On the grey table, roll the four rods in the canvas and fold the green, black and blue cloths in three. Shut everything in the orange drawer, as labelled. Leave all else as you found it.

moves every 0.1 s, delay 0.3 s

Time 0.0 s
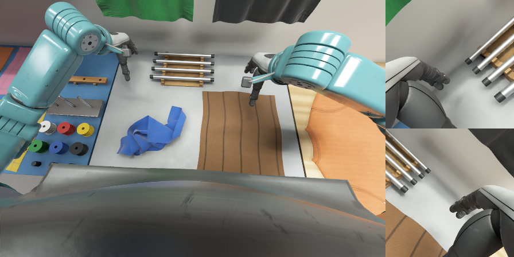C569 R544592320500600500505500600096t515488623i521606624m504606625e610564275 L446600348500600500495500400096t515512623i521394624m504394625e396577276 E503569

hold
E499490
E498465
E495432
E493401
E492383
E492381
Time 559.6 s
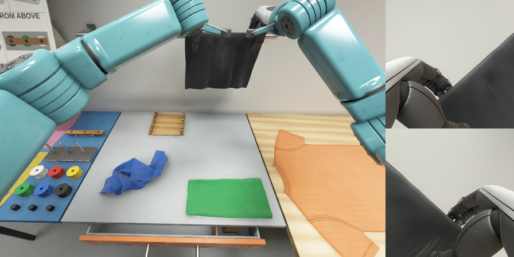C545 R550534387501582557501443582045t515517624i521577625m504577625e592548294 L502534388501582558499558418046t515484624i521423625m504423625e442529301 E500545

R500500498 L500500499
L500500498500499500500
R500500498
L501500498i500501501
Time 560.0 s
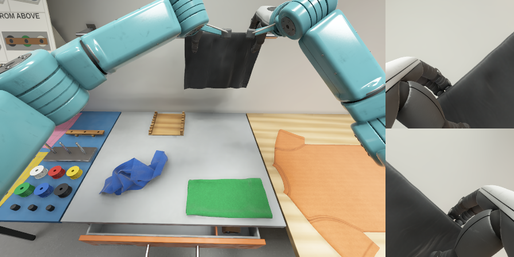C545 R550534386501582557502443582045t515517624i521577625m504577625e592549293 L502534387501582557499557418047t515484624i521422625m504422625e441529301 E500545

Li500502501
Ri500499500 Lm500502500
Rm501499500 Lm499503500
Li500503500
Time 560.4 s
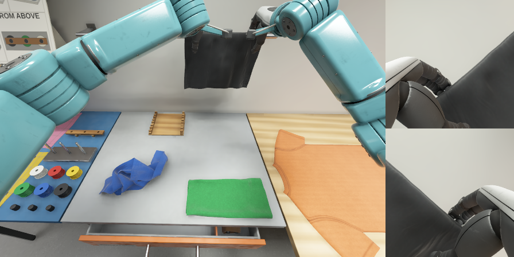C545 R550535386501582557502443582046t515517624i521578625m504578625e592549293 L502534386500582557499557418048t515484624i521421626m504421625e442529301 E500545

R500499499i500498500m501498500 L500500499i500503499
R500499498500500499500m500498500 L499500498500501500500m500504499
Li500503499
R500498498 L500498498i499504499m501504499
R500497498i500497500 L500497498
R500496498m500497499 L500496497m501505499
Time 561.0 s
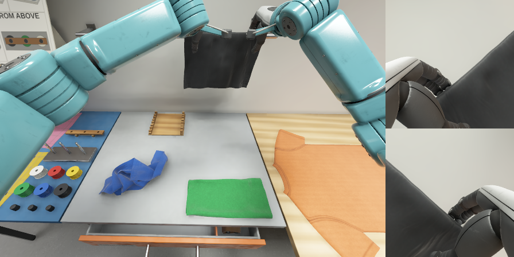C545 R550535385501582557501443582047t515517624i521578625m505578626e592549293 L502534386501582557499557418048t515484624i521421626m503421626e441530301 E500545

R500496497 L500496497i500505500
R500496497 L500496497
R500496497i500497500 L500497496
R499496497m499496499 L500497496
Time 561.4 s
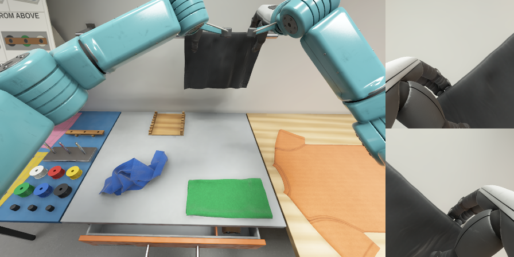C545 R551534385501582557501443582046t515517624i521578626m504578626e592548293 L502534386501582557499557418047t515484624i521421625m504422626e441529301 E500545

R499497497e503496499 L500498496
R500498497 L500498496i500505499
R500498496i500497499 L500498497m499505498
R500499497 L500499497
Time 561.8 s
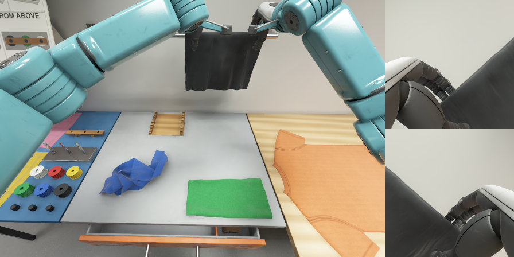C545 R550532385501582557501443582046t515517624i521578626m504578625e592548293 L502532385501582558499558418047t515484624i521422626m505422626e441529301 E500545

R500499497 L500500497
R500499497i499498500m501498500 L500500497m500503500
L500500497499500500500i500503500
R500500498 L500500498
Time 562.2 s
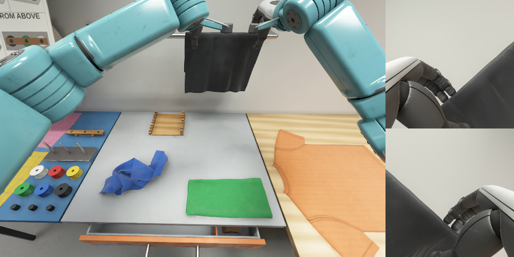C545 R550531384501582558501442582045t515517624i521577625m503577625e593547293 L502531385501582558499558418045t515484624i521424625m504424624e440528301 E500545

R500500497 L500501498i500501500m500501500
R500500497m500499500 L500501497
R500500498i501500500 L500501497
R500500498i501501500 L500501498i500499500m501500500
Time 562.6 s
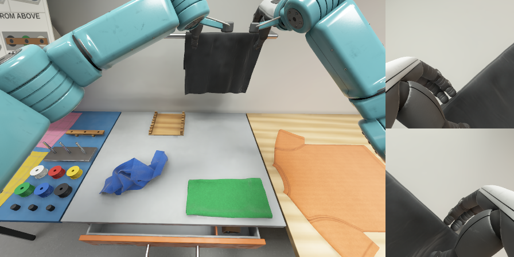C545 R550531382501582558501442582044t515517624i520575625m504576625e593547293 L502531383501582557499557418044t515484624i521425625m504425625e440528301 E500545

R500501497i501502500m500499500 L500501498i500498500
R500501497i500502500m499500500 L500501498
R500501498m500501500 L500501498i500498500m500499500
R500501498 L500501498m500499501
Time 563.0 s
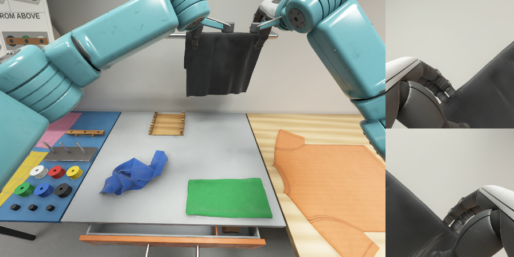C545 R550531381501582557501443582044t515517624i521576625m504576625e594547293 L502531382501582557498557418044t515484624i521425625m504424625e439528301 E500545

R500501498 L499501497
R500501498 L499501497m500499500
R500501498 L500501498
R500501497 L500502498
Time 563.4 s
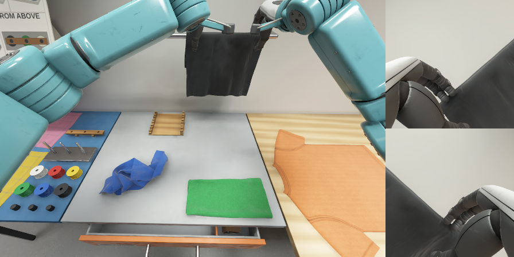C545 R550531380501582557501443582045t515517624i521577625m504577625e595547292 L502531381501582557498557418046t515484624i521423625m504423625e439528301 E500545

R501502497 L500502498
R501502498 L500502498
R500502498 L500502498
R500501497 L500501497
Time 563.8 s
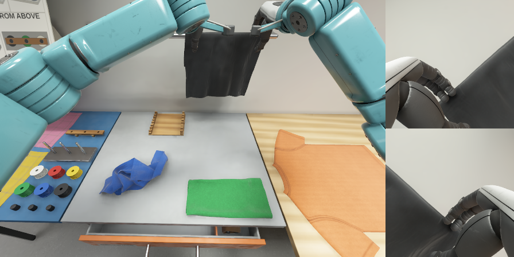C545 R550531379501582557501443582046t515517624i521577625m504577625e595548292 L502532380501582557499557418046t515484624i521423625m504423625e438529301 E500545

R500498496 L500498496
R500495496 L500495496
R499493499 L500493498
R500492503 L500492503
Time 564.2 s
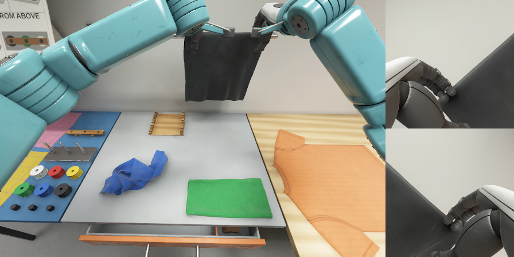C545 R550532378501582557501443582046t515517624i521577625m504577625e596548291 L502532379501582557499557418046t515484624i521423625m504423625e437529301 E500545

R500493505 L500493505
hold
hold
hold
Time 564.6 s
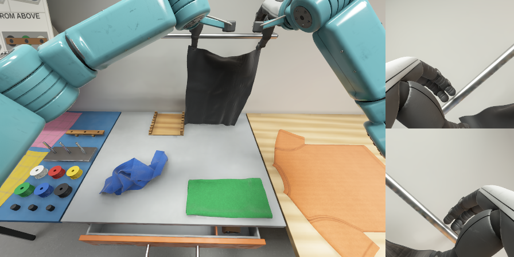C545 R550529378501582557501443582045t515517624i521577625m504577625e595547292 L502529379501582557499557418046t515484624i521423625m504423625e438528301 E500545

hold
hold
R501501500
hold
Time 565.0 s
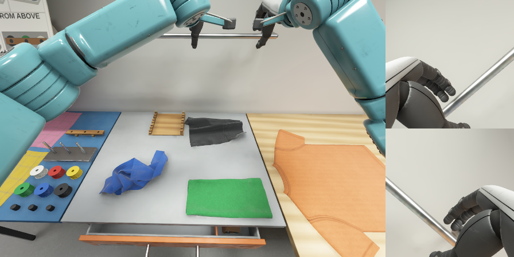C545 R550529378501582557501443582045t515517624i521577625m504577625e595546292 L502529379501582557499557418046t515484624i521423625m504423625e438527301 E500545

hold
hold
hold
hold
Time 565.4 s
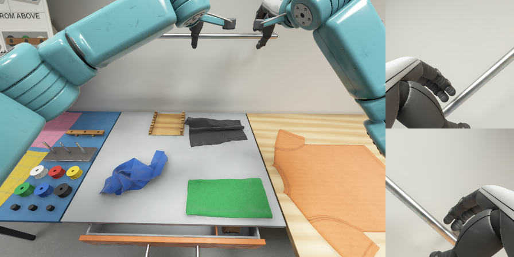C545 R551529378501582557501443582045t515517624i521577625m504577625e595546292 L502529379501582557499557418046t515484624i521423625m504423625e438527301 E500545

R500503492499500500500 L500504492499500500500t500497500i500503500m500503500
R500507484498500500500t501505500i500497500m500499500 L500508485498500500500t500495500i500502500m500501500
R500510481497500500500t501502500i500498500m500498500 L501510482497500500500t500498500i500501500m500501500e493502500
R500513483496499500500t501503500m500499500 L501513482497500500500t500498500i500501500e494502500
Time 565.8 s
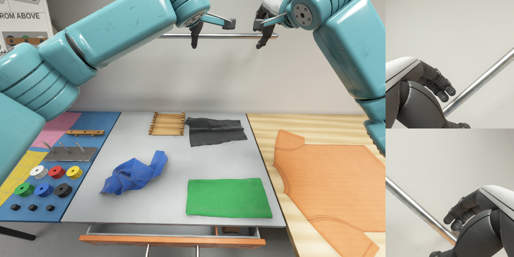C545 R551529378501582557501443582045t515517624i521577625m504577625e595546292 L502529379501582557499557418046t515484624i521423625m504423625e438527301 E500545

R501519485495500500500t500507499i500495499m500497499 L501519484496500500500t501494499i500504500m500503500
R502524487494500501500t500499500i500499500m500499500 L502525487494500500500t500501500i500500501m499500500
R503532489492500501500t500505500i500497500m500498500 L502532490491500500500t500495500i500503500m500502500
R504537491490500500500t500499501i500500501 L503538491490500501500t500501500i500501500m500502500
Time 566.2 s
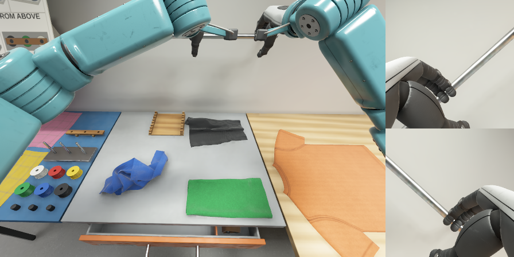C545 R551534370501584554501446584041t515520624i521575625m504576625e598549290 L502534371501584554499554416041t515480624i521425625m504424625e435529301 E500545

R504541492489500500500t500503500i500498500 L503541492490500501500t500497500i500503500m500501500
R504542493490500500500t500498500i500500501m500499500e508512492 L504542493490500500500t500502500i500500501m500501500e502515501
R505543493490500500500i500500499 L504542493490500500500i500499500e502515500
R504542494490500500500i500501500 L503542494490500500500e503517500
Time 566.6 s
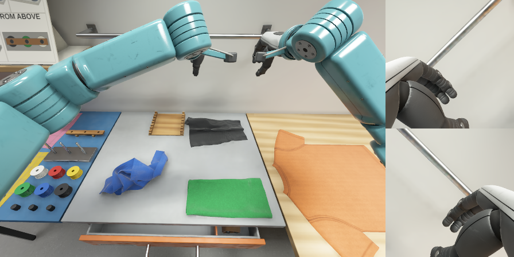C545 R552549365500590543501457590035t515523624i521572625m504574625e601555287 L503549366501590543498543410035t515477624i521428625m504427625e434535301 E500545

R503541495491500500500 L502541495491500500500e503518499
R502541497491500500500 L502541497491500500500e503518499
R502539499492500500500 L501539498492500500500e504517499
R501539500493500500500i500499500 L500539500493500500500e502517498
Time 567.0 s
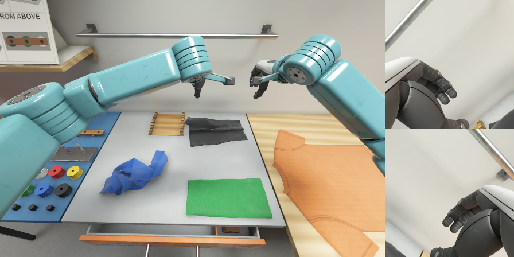C545 R554567362500596529501471596036t515521624i521572625m504573625e604560283 L504567363500596529498529404036t515479624i521427625m504427625e435542302 E500545

R500538500494500500500 L500538501494500500500e502516497
R499538500494500500500 L500538501494500500500e503516497
R500538501494500500500 L500538501494500500500e504516497
R500538501494500500500 L500538501494500500500
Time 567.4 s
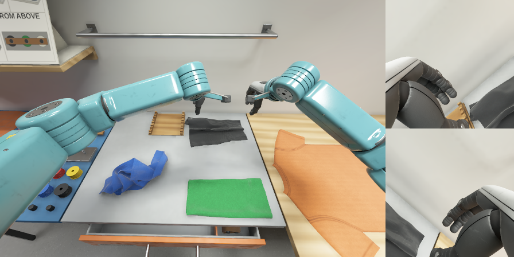C545 R554585361500598518502482598036t515521624i521572625m504573625e604565281 L505585362500598518498518402037t515479624i521427625m504427625e436550301 E500545

R500537501494500500500 L500538501494500500500
R500538501494500500500 L500538501494500500500
R500538501494500500500 L500538501494500500500
R500535501495500500500 L500535501495500500500
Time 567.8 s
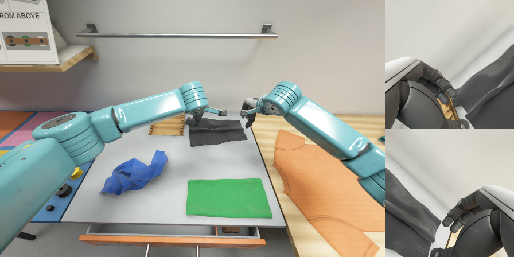C545 R554601361500600509502491600036t515521624i521572625m504573625e603571279 L505601362500600509498509400037t515479624i521427625m504427625e438557299 E500545

R500522500497500500500 L500521500497500500500
L500507500
R500500500
hold
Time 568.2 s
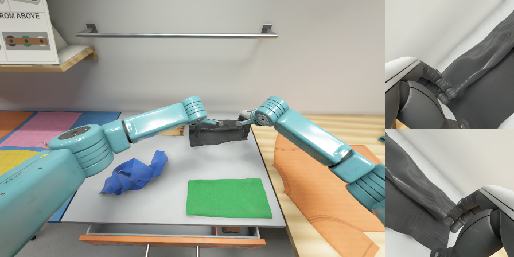C545 R554617361500600500501500600036t515521624i521572625m504573625e599576279 L505617362500600500499500400037t515479624i521427625m504427625e442564297 E500545

hold
B509500500
B523500500
B533499500
B532499500
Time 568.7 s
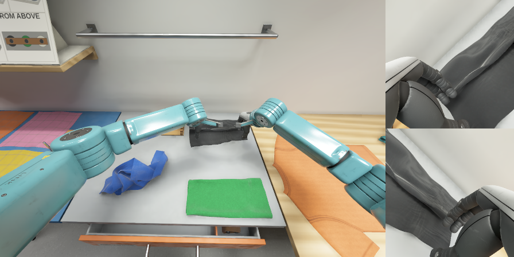C545 R554617361500600500502500600036t515521624i521572625m504573625e599576279 L505617362500600500498500400037t515479624i521427625m504427625e443564297 E500545

B520500500
hold
Li500501500
hold
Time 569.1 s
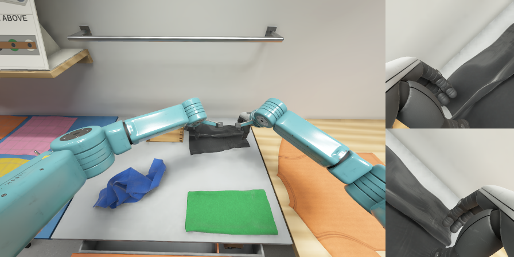C545 R554618360500600500502500600036t515521624i521572625m504573625e599576278 L505618362500600500498500400037t515479624i521427625m504427625e443564296 E500545

hold
hold
hold
R500504503t500498500i500503500m500502500 L500504501t500498500i500502500m500502500
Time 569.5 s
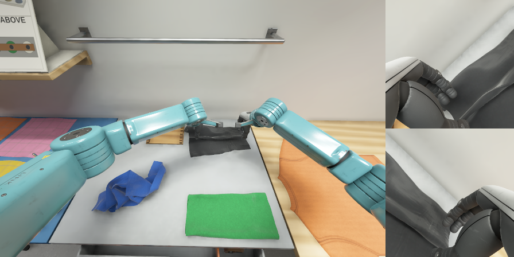C545 R554617361500600500502500600036t515521624i521572625m504573625e599576279 L505617362500600500498500400036t515479624i521428625m504427625e443564297 E500545

R500509507 L500509503t500497500m500501500
R500511508501500500500t500498500 L500512504501500500500t500499500i500501500m500501500
R500510507 L499511503t500497500i500502500m500501500
R500509505501500500500 L499509502t500491499i500506499m500503500
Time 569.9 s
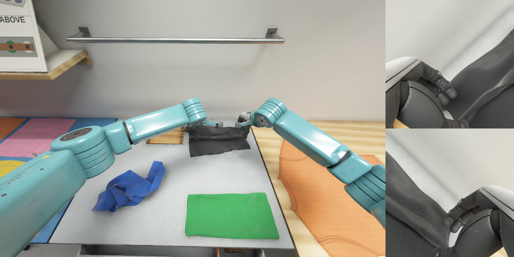C545 R554618361500600500502500600037t515521624i521573625m504573625e598576279 L505618362500600500498500400036t515479624i521428625m504428625e443565297 E500545

R500508503 L500508501t500498500i500501500m500501500
R500507501501500500500 L500507500t500502500i500498500
R500506500502500500500 L500506500501500500500t500505501
R500506499 L500506500
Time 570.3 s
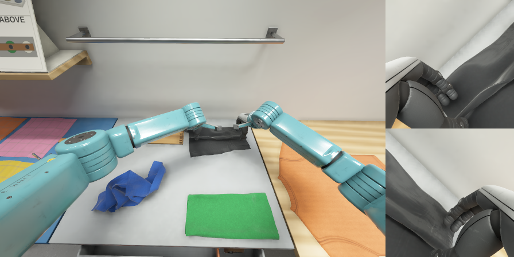C545 R554622364500600501502499600040t515519624i521575625m504575625e596578279 L505622363500600501498501400029t515474624i521432625m504430625e444567296 E500545

R500506499501500500500 L501506500
R500507500502500500500 L501506500
R500506500 L500505500
R500504500 L499503500
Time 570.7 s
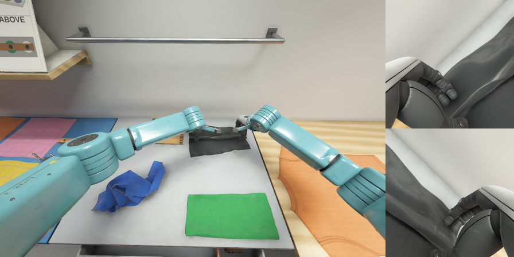C545 R554625364500600503502497600041t515519624i521575625m504575625e596579278 L505625364500600502498502400031t515476624i521430625m504430625e445568295 E500545

hold
hold
hold
R500500500 L500501500
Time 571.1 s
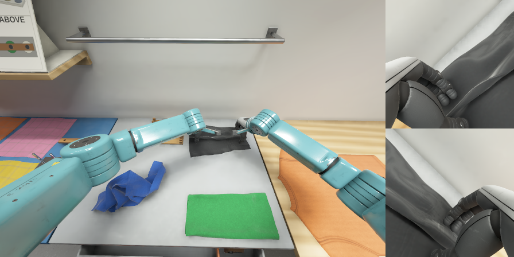C545 R554627364500600505502495600041t515519624i521575625m504575625e596580278 L505627364500600502498502400032t515477625i521430625m504430625e445569295 E500545

R500501500 L500502500
R500502500 L500503500
L500503500
R500502499t500497500i500503500m500503500 Lt500501499i500499500m500499500
R500503499t500496500 L500504499
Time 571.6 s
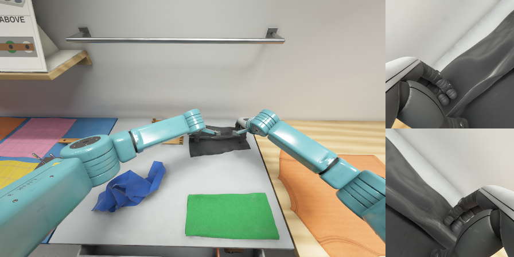C545 R554628365500600505502495600041t515519624i521575625m504575625e596580278 L505628364500600502498502400032t515477625i521430625m504430625e445569295 E500545

R500503498t500493500i500505500m500504500 Lt500503500i500498500m500498500
R500503497t500493500i500505500 L500503498
R500503496t500491500i500506500m500504500 Lt500506501i500497500m500497500
R501503496t500492500i500505499 L500503498t501506501
R501504497t501491500i500505500m500505500 Lt501508501i500498500m500498500
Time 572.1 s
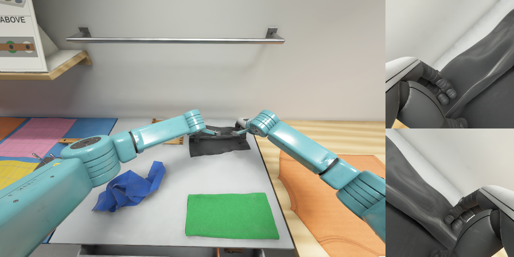C545 R554628364500600505502495600045t515517624i521578625m504578625e596581277 L505628364500600502498502400033t515477623i521429625m504429625e446569295 E500545

R501504497t501492500i500502500 L499503498
R501504496t501491500i500503500m500505500 L499503498t501508500i500498500m500498500
R501504496i500501500
R501504496t500493500i500503500m500504500 L500504498t500507500i500498500m500497500
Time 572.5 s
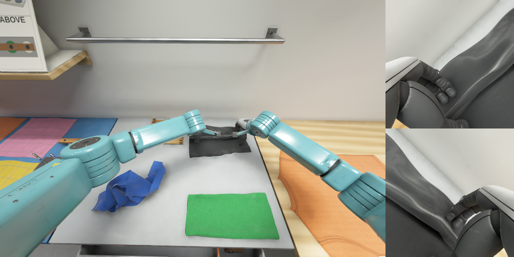C545 R554628363500600505502495600058t515510624i521584625m504582625e597581277 L505628363500600502498502400039t515480624i521426625m504426625e445570295 E500545

R501504496 L500503498
R501504496t500494500i500504500m500505500 L500503498t500505500i500498500m500498500
R500504497 L500503498
R500504497t501495499i500505500m500505500 L500504498t501504500i500497500m500498500
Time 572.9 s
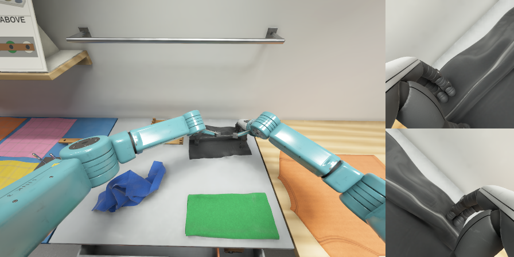C545 R554628362500600505502495600070t515502624i521587625m504587625e597581276 L505628362500600502498502400046t515485624i521424625m504424625e445570295 E500545

R500503496t501497500 L500503498t501503501
R501504496t501495500i500505500m500504500 L500503498t501504501i500497500m500498500
R501504497t501497500 L500504498
R500504497t500496500i500504500m500505500 L499504498t501504500i500498500m500498500
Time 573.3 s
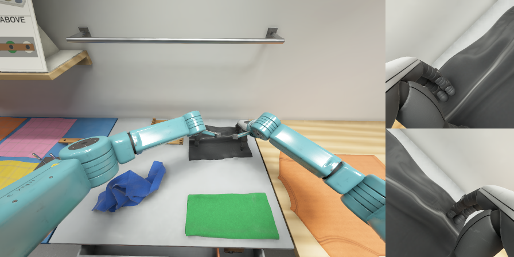C545 R554628361500600504502496600080t515497624i521592625m504592625e598581275 L505628362500600502498502400051t515488624i521422625m504422625e444570295 E500545

R500504496 L499504498t501503500m500498500
R501503496t500496499i500504500m500505500 Lt500504500i500498500m500497500
R501504496 L500503498
R501504497t501496499i500504500m500504500 Lt500504500i500498500m500498500
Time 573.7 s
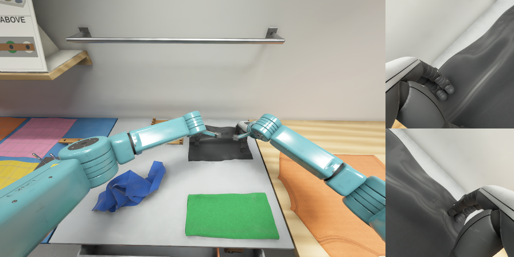C545 R554628360500600504502496600089t515492624i521597625m504596625e598582275 L505628361500600502498502400055t515490625i521419625m504420625e444570295 E500545

R501504497t501497499i500503500 L499503498i500498500
R501504496t501496498i500504499m500504500 L499504498t501504500i500497500m500498500
R501504496i500504498m500504500 L499504498i500498500
hold
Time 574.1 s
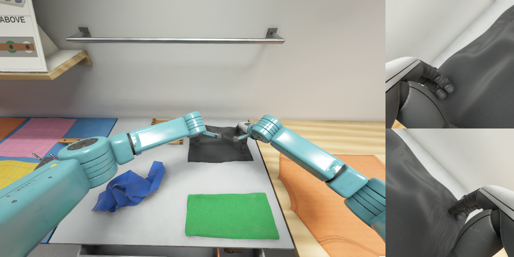C545 R554628358500600504502496600096t515489623i521601625m504601625e599582274 L505628361500600502498502400060t515492624i521417625m504417625e444570295 E500545

R500503499 L499503499t500502500
R500503499t500499499 Lt500501500
Rt501500500i500505498 L500503500501500500500
Rt501502500i500506498 Lt500499500
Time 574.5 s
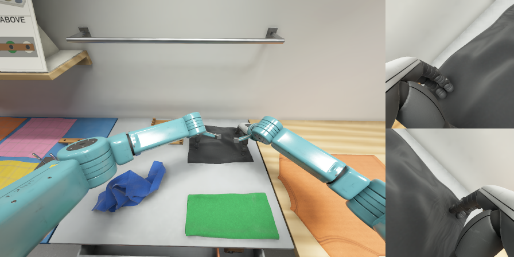C545 R554628357500600505502495600096t516488622i521603625m504605625e600582273 L505628360500600502498502400064t515494624i521415625m504415625e443570295 E500545

Rt501504501
Rt501505502i500505498
Rt501507502 Lt500498500
hold
Ri500499500 Lt500498500
